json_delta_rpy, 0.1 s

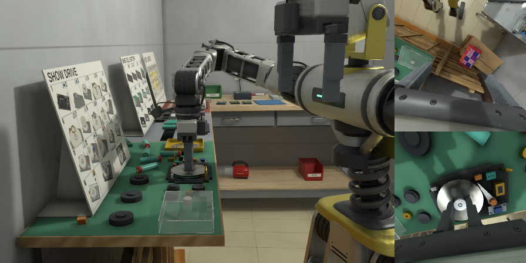R 367 -216 1044, 0 0 -100, -32 -95 0, 23. L 310 240 1284, 0 0 -100, 0 100 0, 110. Base. Camera 608 734 1348, -26 -94 -22, -96 27 -2

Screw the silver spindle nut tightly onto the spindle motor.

{"right": {"rotation": {"roll": 0.0, "pitch": 0.0, "yaw": -4.8}, "grip": 0.13}}
